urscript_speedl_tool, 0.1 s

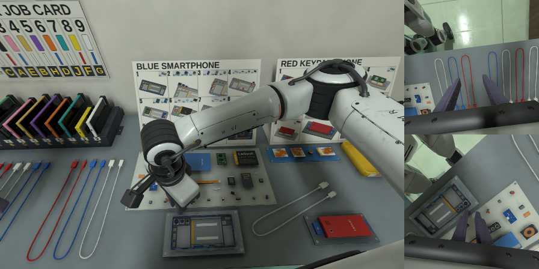R -65 483 195, 1 100 0, -71 0 71, 18. L -437 356 141, 0 100 0, -100 0 -6, 60. Base. Camera 522, 0 73 69, 100 0 0

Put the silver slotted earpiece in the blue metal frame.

speedl(in_tool([0.005, 0.035, 0.005, 0.04, 0.02, 0.69]), a=5) # right
rq_move(218) # right
speedl(in_tool([0.000, 0.000, 0.000, 0.00, 0.00, 0.00]), a=5) # left
rq_move(136) # left
set_base([0.000, 0.000, 0.00])
